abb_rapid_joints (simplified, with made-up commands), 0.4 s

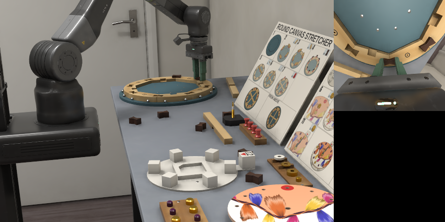R joints -40 53 68 0 59 17, 562 332 41, 0 0 -100, -39 92 0, 31. Torso joints 487. Base. Camera 161 -1666 488, 13 95 -27, 99 -15 -5
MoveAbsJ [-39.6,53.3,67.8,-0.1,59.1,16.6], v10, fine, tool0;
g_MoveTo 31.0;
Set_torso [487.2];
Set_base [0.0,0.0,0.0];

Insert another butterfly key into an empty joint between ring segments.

MoveAbsJ [-39.8,53.2,68.1,-0.4,58.6,16.9], v10, fine, tool0;
g_MoveTo 46.0;
Set_base [-0.1,0.0,0.0];
